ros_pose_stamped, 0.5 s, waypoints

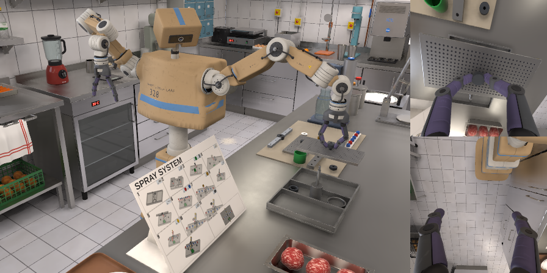R 288 -192 289, 0 0 -100, 0 100 0, 126, tips 0 -74 146, 0 74 147. L 17 768 198, 0 0 -100, -23 97 0, 17, tips 0 16 145, 0 -17 146. Base. Camera 1331 1062 774, -76 -51 -40, -56 83 1
right_pose: {position: {x: 0.2882, y: -0.1918, z: 0.2891}, orientation: {x: -0.001, y: -1.000, z: 0.000, w: 0.001}}
right_gripper: {position: 0.1261}
right_thumb: {thumb_x: 0.0000, thumb_y: -0.0744, thumb_z: 0.1461}
right_index: {index_x: 0.0000, index_y: 0.0736, index_z: 0.1467}
left_pose: {position: {x: 0.0174, y: 0.7684, z: 0.1982}, orientation: {x: -0.118, y: 0.993, z: 0.001, w: 0.001}}
left_gripper: {position: 0.0168}
left_thumb: {thumb_x: 0.0000, thumb_y: 0.0163, thumb_z: 0.1453}
left_index: {index_x: 0.0000, index_y: -0.0171, index_z: 0.1461}
base: {forward: 0.0000, left: 0.0000, turn_left: 0.000}

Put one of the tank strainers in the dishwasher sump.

right_pose: {position: {x: 0.2878, y: -0.1917, z: 0.2893}, orientation: {x: -0.001, y: -1.000, z: 0.000, w: 0.000}}
left_pose: {position: {x: 0.0184, y: 0.7665, z: 0.0974}, orientation: {x: -0.109, y: 0.994, z: -0.010, w: -0.003}}
left_gripper: {position: 0.0018}
left_thumb: {thumb_x: 0.0000, thumb_y: -0.0094, thumb_z: 0.1321}
left_index: {index_x: 0.0000, index_y: 0.0203, index_z: 0.1237}
